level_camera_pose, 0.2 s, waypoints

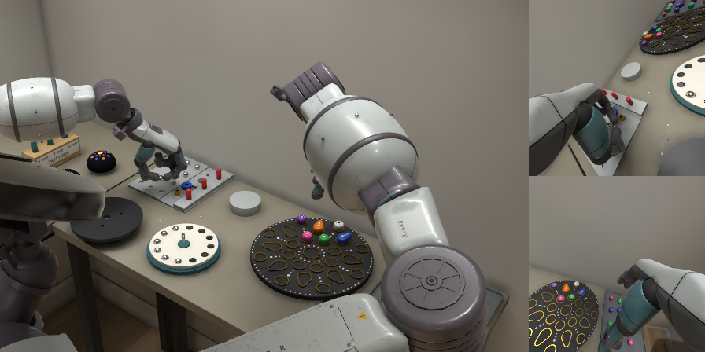R 173 683 1059, 0 100 0, 80 0 60, 119, tips 21 -14 152, 30 130 154, 6 130 155. L -245 911 1393, -7 100 -3, -93 -7 -35, 1, tips 24 -43 133, 27 -73 135, 9 -55 81. Camera 962, 1 54 84, 100 -2 0
R543671515500600500580500560119t500500500i500500500m500500500 L439728598493600497407493465001t500500500i500500500m500500500

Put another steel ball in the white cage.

L444725588493600497407492465000t500497499i500503499
